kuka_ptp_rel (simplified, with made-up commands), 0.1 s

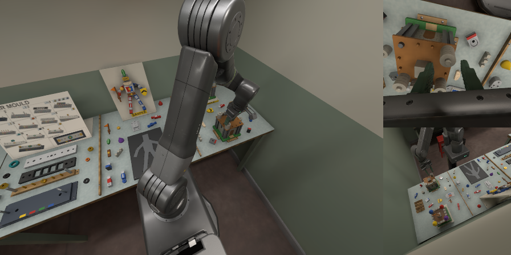R joints 58 38 89 12 51 -82, 291 -429 173, 16 5 -99, -27 96 0, 44. Torso joints 487. Base. Camera -99 -32 743, 58 -25 -77, -39 -92 0

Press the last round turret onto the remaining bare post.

PTP_REL {A1 -0.14, A2 1.73, A3 -4.24, A4 -1.43, A5 3.31, A6 -4.00}
